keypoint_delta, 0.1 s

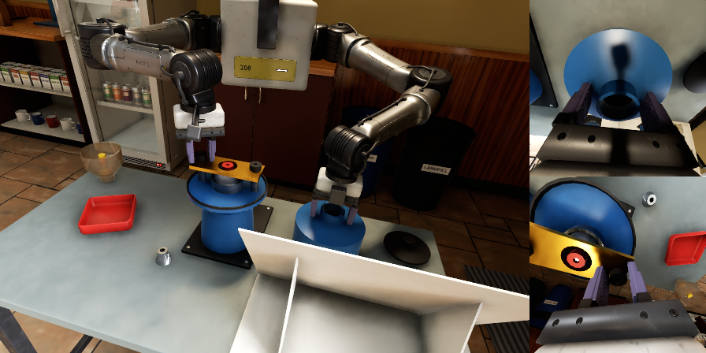R -117 324 582, 0 100 0, -96 0 -28, 32. L 190 452 564, 0 100 0, 97 0 -26, 76. Camera 552, 3 54 84, 100 -6 0

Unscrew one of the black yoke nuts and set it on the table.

R500500500501499476498499525 L500500500
